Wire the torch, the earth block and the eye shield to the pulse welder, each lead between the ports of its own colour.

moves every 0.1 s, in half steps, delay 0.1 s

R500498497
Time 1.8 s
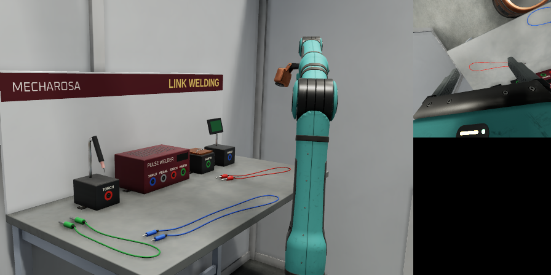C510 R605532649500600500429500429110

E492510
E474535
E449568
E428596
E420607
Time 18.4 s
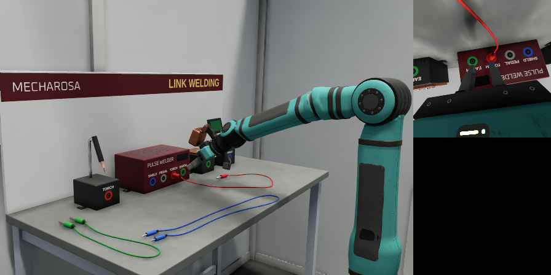C510 R489594625430564531459500409030

R568500554501456502500
R568500553500456500500
R570502554502456499500
R569502554502456500500
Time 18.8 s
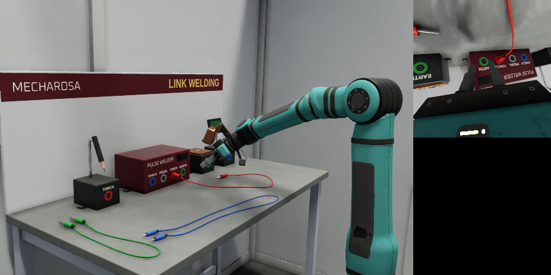C510 R501594635423563512484500401030

R569504554500456500500
R569502552500456500500
R571502553500456500500
R572502552500456500500
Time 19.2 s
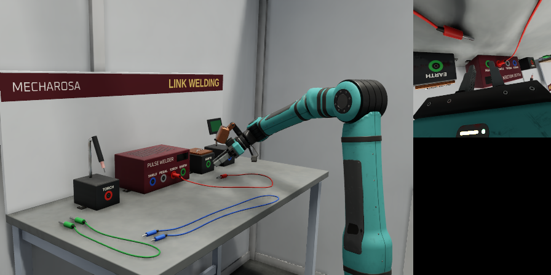C510 R513595644423563492511500401030

R573504553498456498500
R573504552498456498500
R570504553501456498500
R555508541500458500500
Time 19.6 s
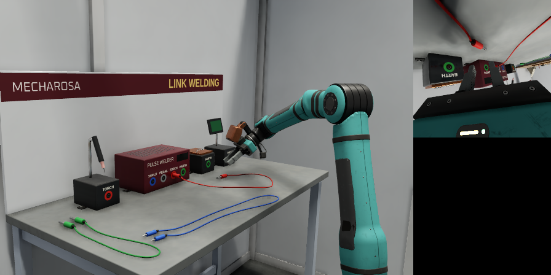C510 R526595654428563471537500407030

R528518521500460500500
R492526494498468499500
R462530473
R454524465
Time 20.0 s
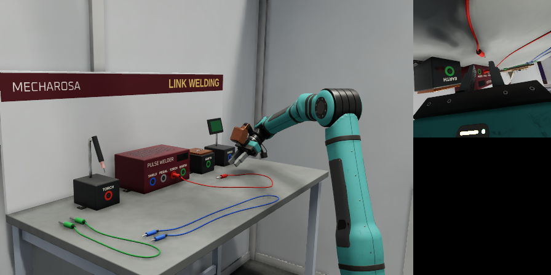C510 R530599658436562456557500418030

R467512474
R487502488
hold
hold
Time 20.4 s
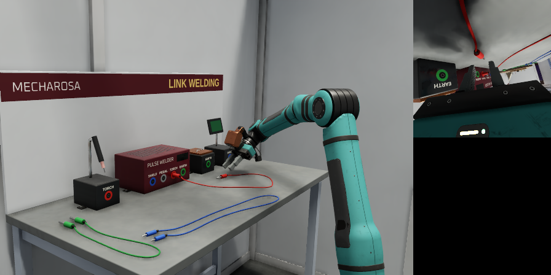C510 R525601654437563455558500418030

hold
hold
hold
R498496496
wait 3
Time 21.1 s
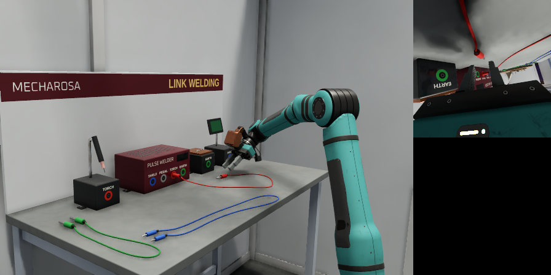C510 R525601654436563455558500418030

R495504494502488501495
R489510492502478501500
R484520491500472500500
R485524493501474498500
R489528491
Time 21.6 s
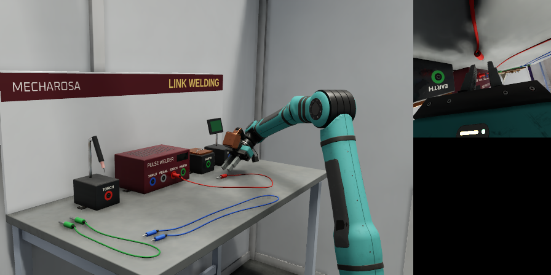C510 R523603653441563449566500425025

R493528490500492500500
R497520494
R500514497
hold
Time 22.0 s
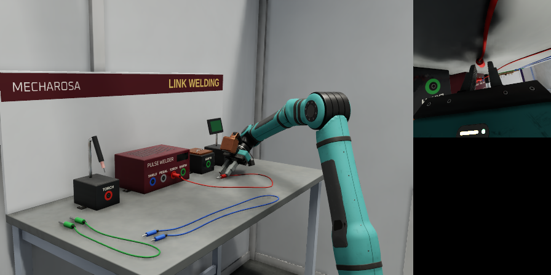C510 R522608652445563445571500430025

hold
hold
R500498497500500500474
hold
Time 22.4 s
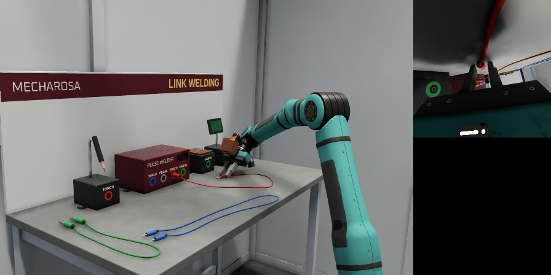C510 R522609652445563445571500430025

hold
hold
R499490499
R500478497
R500458497
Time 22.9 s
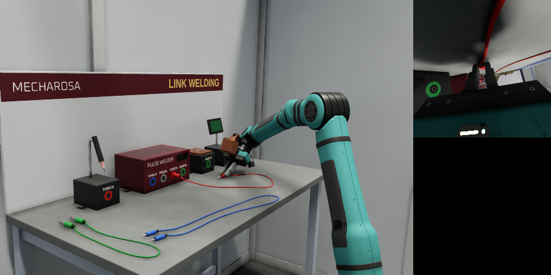C510 R522609652445563445571500430014

R500440497
R500442497
R500462497
R500484497
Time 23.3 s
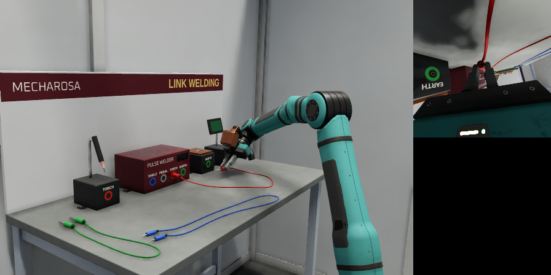C510 R522600652445563445571500430014

hold
hold
hold
R520486517
R535476530501502499500
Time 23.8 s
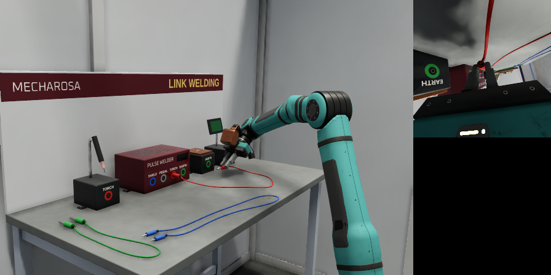C510 R522599652445563445571500430014

R521472507501512499500
R486476460500524500500
R448484416500532500500
R432490396501536501500
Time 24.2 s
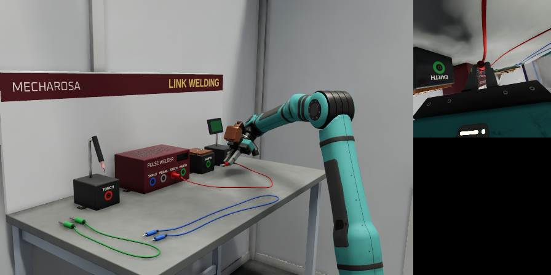C510 R525596654442563448567500425014

R421498390502536501500
R422498389502536501500
R422498388500534500500
R423498388500534500500
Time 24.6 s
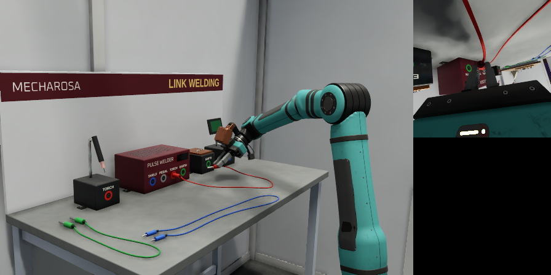C510 R512595635432563462549500413014

R422500387500534500500
R422500389500536500500
R422500389500536500500
R424498390502534501500
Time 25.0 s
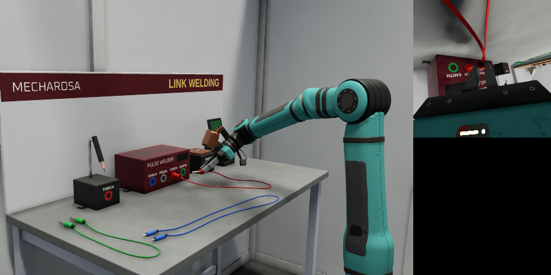C510 R498595616426563476530500405015

R423498388502534500500
R425498387502534500500
R424498387500534500500
R424498388500534502500
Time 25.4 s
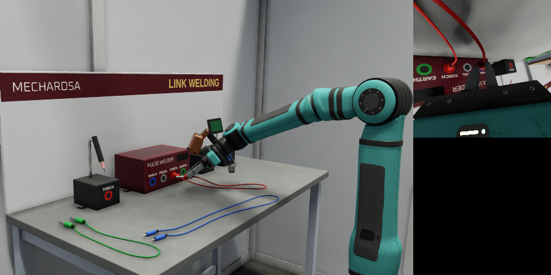C510 R485596597423563493509500400015

R425498391500534502500
R427500393500534500500
R436498404500530500500
R446496418500526500500
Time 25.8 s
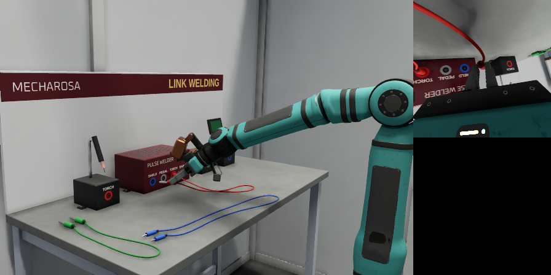C510 R471596578423564509488500401015

R454496429500522502500
R458496433500520502500
R460498438500518502500
R463498440500518500500
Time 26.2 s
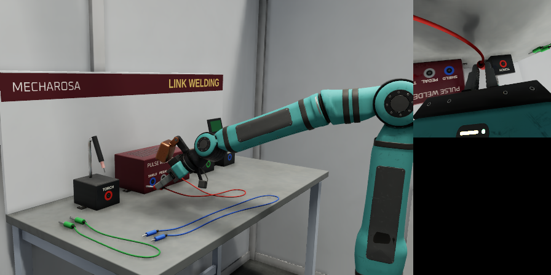C510 R462596565425563521474501404015

R464498442498518501500
R461498439498520501500
R458498437498520501500
R453500435500522500500
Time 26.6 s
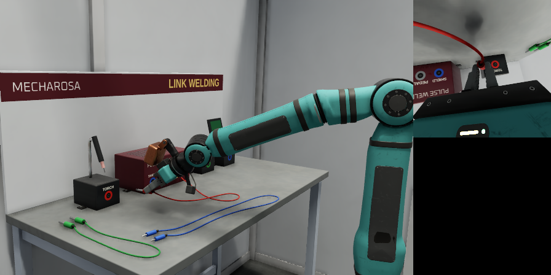C510 R455596554428563528463500407015

R442506447501524502500
R429514467501528502500
R430524496501526502500
R440524516500520500500
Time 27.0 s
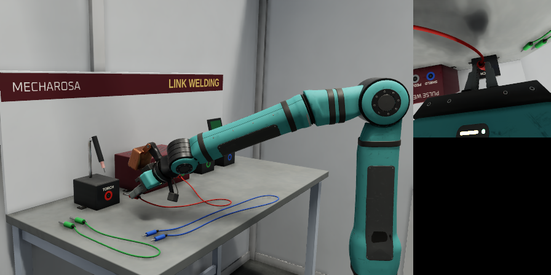C510 R445598544433563539450500413015

R466516521
hold
hold
R503494501
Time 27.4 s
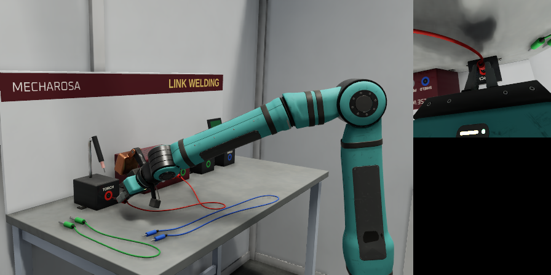C510 R437602547437563544443501418015

R500496500501502502500
hold
R503498500
hold
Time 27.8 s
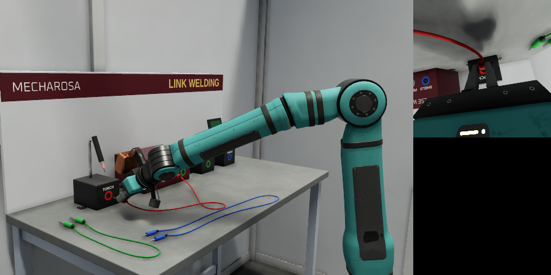C510 R437601547437563545442500418015

hold
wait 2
R504496502
hold
hold
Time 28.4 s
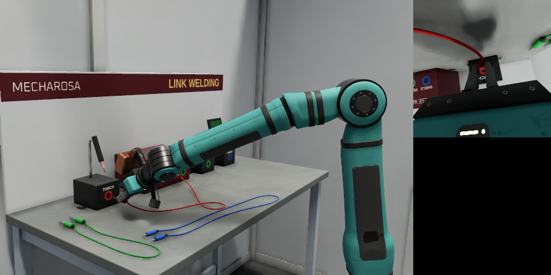C510 R437601547437563545442501418015

hold
R496496508
R489496515
R486496518
R486498515
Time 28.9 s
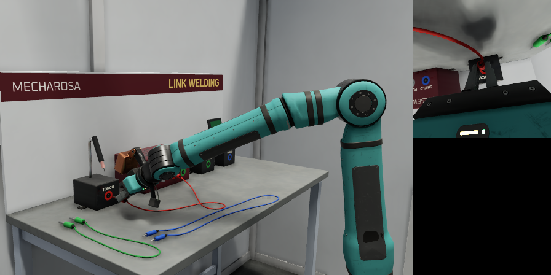C510 R436601548437563545442500418015

R488498511
R491498509
R491496509
R491494509
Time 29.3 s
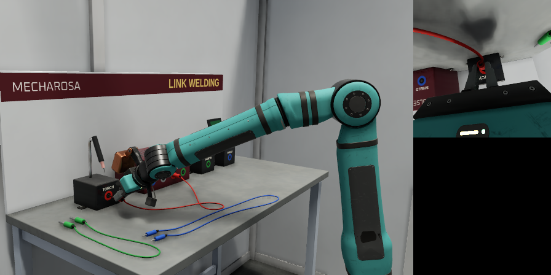C510 R433601551437563545442501418015

R487496509
R485498510
R485498513
R486498512
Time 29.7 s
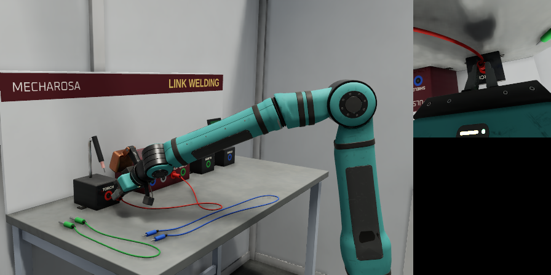C510 R431601552437563545442500418015

R486498512
R486498512
R486498512
R485498513
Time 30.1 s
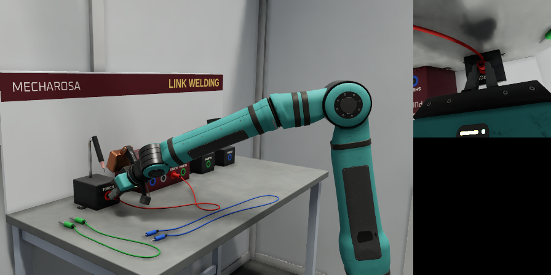C510 R429601554437563545442500418015

R482498515
R483500514501502504500
R486500512
R490500510
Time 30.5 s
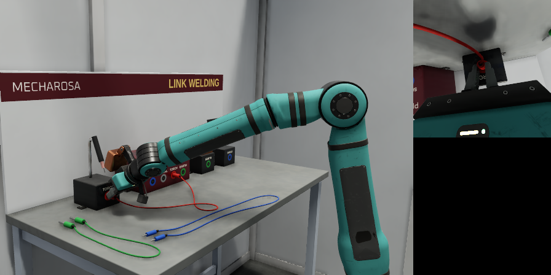C510 R426601555437563545442500418015

hold
R490500510502500503500
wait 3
R498498504501500502500
R504496499500500500500
R506496498
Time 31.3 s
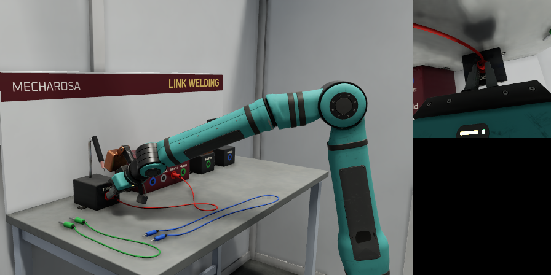C510 R426601555437563545442500419015

R506496498
hold
hold
R506496498500500500516
hold
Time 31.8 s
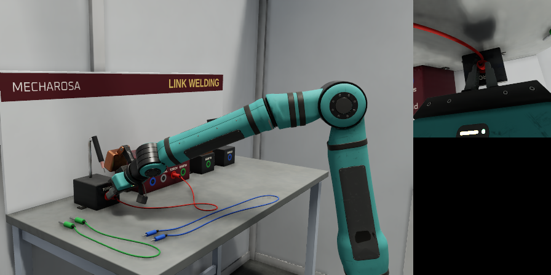C510 R426601555437563545442500418015

hold
R503496500
R508490497
R517476490
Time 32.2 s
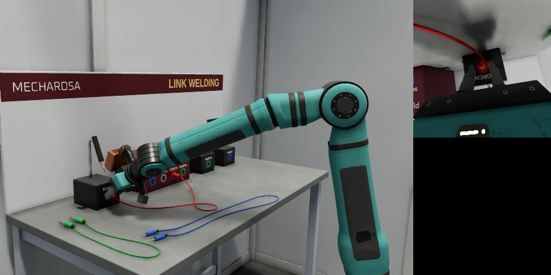C510 R427601555437563545442500418031

R534462476500496500500
R547454462500488500500
R550460453500476500500
R546474450500464500500
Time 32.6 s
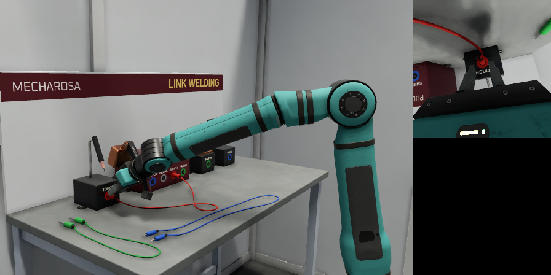C510 R431596552436563544444500417031

R538488451500458500500
R534496454498456501500
R531498457498458501500
R528500461498460501500
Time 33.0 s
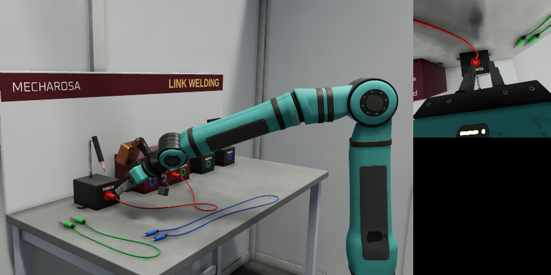C510 R438594543428563528464501407031

R526500463500462500500
R526502465500462500500
R528500464500462502500
R529500462500460502500
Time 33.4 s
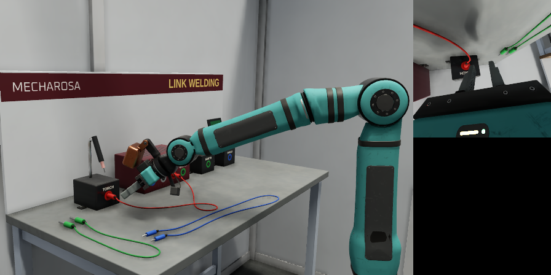C510 R443594536423563510487500401031

R531500456500458502500
R533500456500454500500
R534502454498454500500
R536500454498454500500
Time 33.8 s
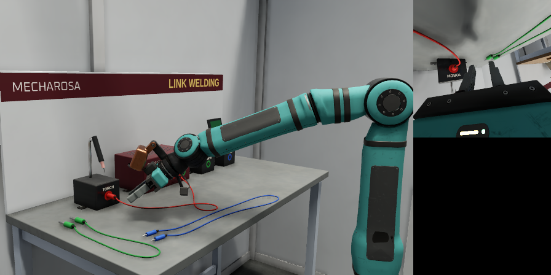C510 R448595529423563491512501401031

R537500454498454502500
R539502452499454502500
R542504451499454502500
R546508447500454500500
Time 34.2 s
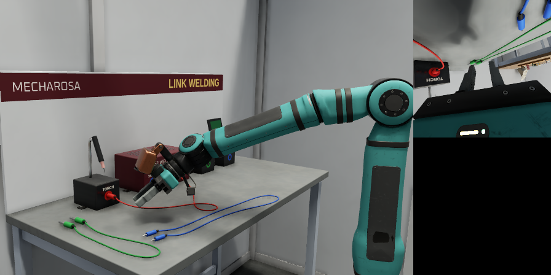C510 R454596521428562470538500408031

R553514444500454500500
R559520439500456500500
R562526438500464500500
R551524448498474499500
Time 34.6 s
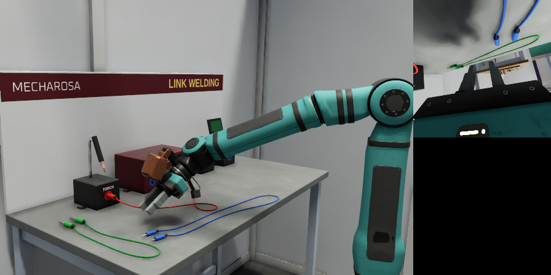C510 R462598512438562452562501421031

R532516470
hold
hold
hold
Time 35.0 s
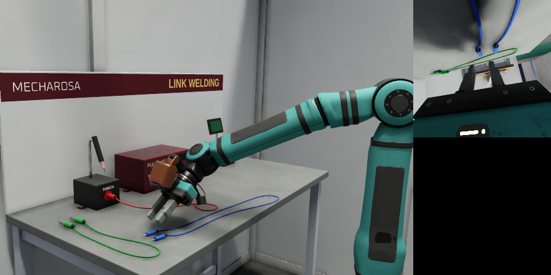C510 R468601505444562445570500429031

R500516497500500500491
R497532494
R494542492
R496536493
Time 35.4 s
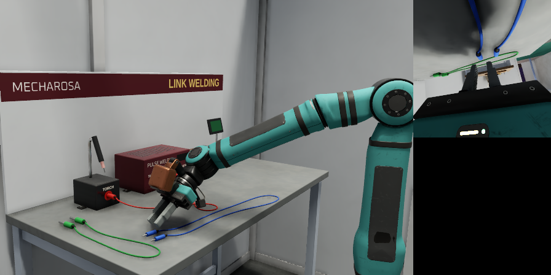C510 R468605505444562445570500429022

R499522496
R500512497
hold
hold
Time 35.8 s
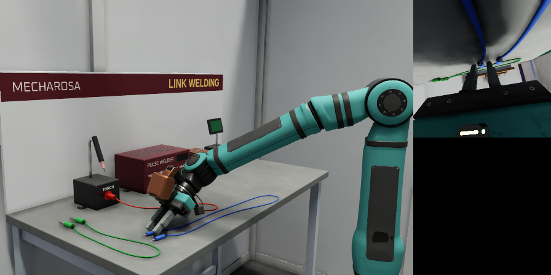C510 R467609504444562445570500429022

R503498500
R503498500500500500478
hold
hold
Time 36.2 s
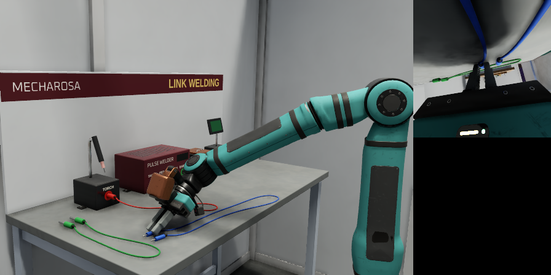C510 R467610504444562445570500429011

hold
R503490500
R503476500
R503458500
R503440500
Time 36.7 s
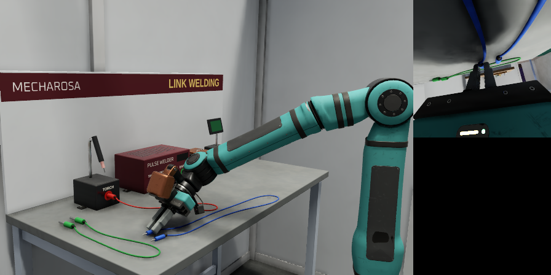C510 R467608504444562445570500429011

R503442500
R503462500
hold
R500496500
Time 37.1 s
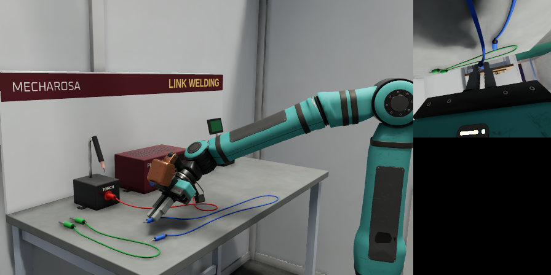C510 R467600504444562445570500429011

hold
hold
R513488527501504501500
R526478556501510501500
R542470592500518500500
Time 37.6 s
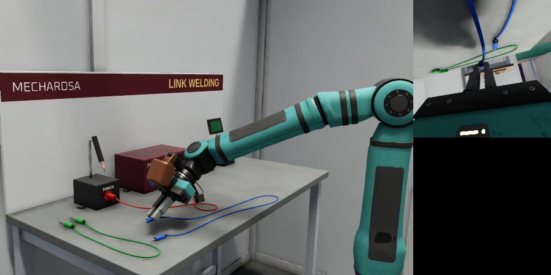C510 R467600505444562445570500429011

R551472612500524500500
R553482623501526499500
R554490629503526500500
R555496628501526498500
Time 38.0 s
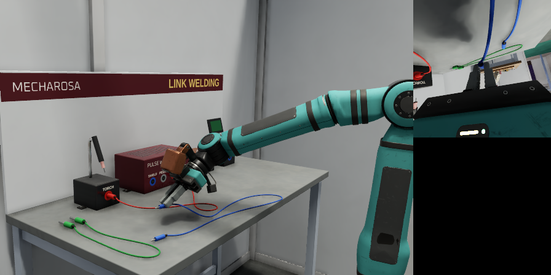C510 R475595523438562452561500421011

R555498630500526500500
R556500630500526500500
R556500629503526499500
R557500629503526499500
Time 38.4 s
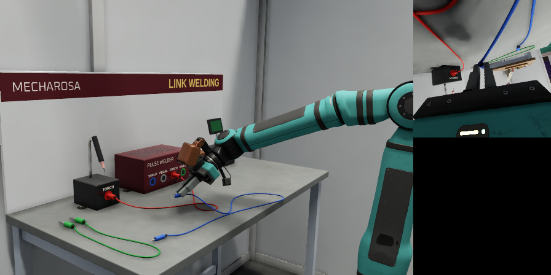C510 R484595545431561462548500412011

R556500629503526499500
R555500630501526498500
R555500630501526498500
R555500631501526498500
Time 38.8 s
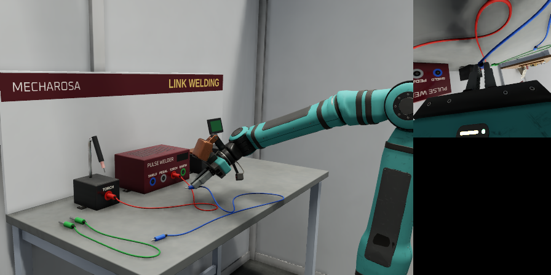C510 R494595568426562473534500406011

R557500630502526501500
R557500630502526501500
R557500631502526500500
R556500629500526498500
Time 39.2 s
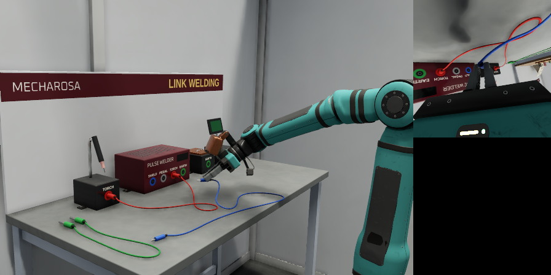C510 R504595591423562485519500402011

R556500631500526498500
R557500630500526498500
R557500631502526500500
R558498631502526500500
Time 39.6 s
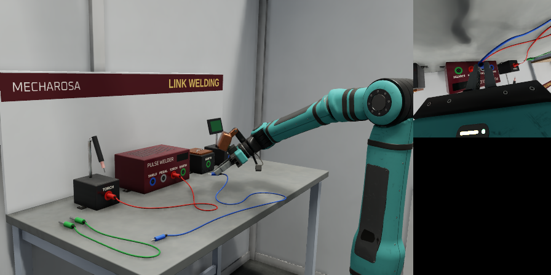C510 R513595613422562496504499400011

R559500630502526500500
R558500630502526500500
R557500630502526500500
R558500631500528500500
